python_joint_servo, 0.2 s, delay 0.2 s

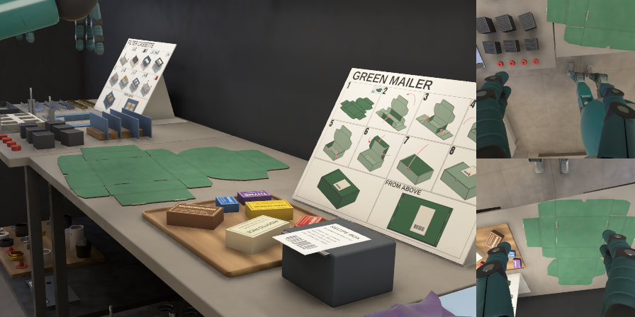R joints 112 32 -52 81 100 -115 -12, 439 7 306, 0 0 -100, 0 100 0, 126, tips 0 -75 146, 12 74 147, -12 74 147. L joints 87 97 -38 110 -63 115 -46, 351 367 311, 0 0 -100, 0 -100 0, 126, tips 0 75 145, 12 -74 147, -12 -74 147. Torso joints 467. Base. Camera 169 -1351 385, 40 89 -23, 91 -40 1
right.servo_j([1.963, 0.552, -0.907, 1.411, 1.746, -2.007, -0.204])
right.gripper.move(0.126)
right.move_thumb(0.000, -0.075, 0.146)
right.move_index(0.012, 0.074, 0.147)
right.move_middle(-0.012, 0.074, 0.147)
left.servo_j([1.519, 1.691, -0.667, 1.917, -1.108, 2.007, -0.805])
left.gripper.move(0.126)
left.move_thumb(0.000, 0.075, 0.145)
left.move_index(0.012, -0.074, 0.147)
left.move_middle(-0.012, -0.074, 0.147)
torso.move(0.467)
base.move(0.000, 0.000, 0.000)

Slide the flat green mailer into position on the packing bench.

right.servo_j([1.963, 0.553, -0.906, 1.411, 1.747, -2.008, -0.205])
left.servo_j([1.520, 1.690, -0.667, 1.917, -1.108, 2.007, -0.804])
base.move(0.013, 0.046, -0.018)
